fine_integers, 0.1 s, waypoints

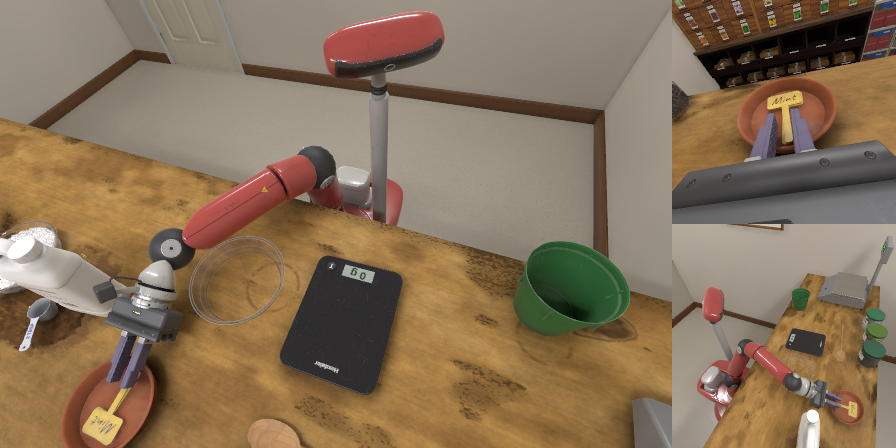R 725 -22 956, 94 8 -33, 8 -100 0, 20. Camera 655 407 1499, -50 -32 -81, -40 91 -11
72525,-2188,95604,-25225,-1052,-17859,1987

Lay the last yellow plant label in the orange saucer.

72584,-2203,95662,-25117,-1084,-18001,1987
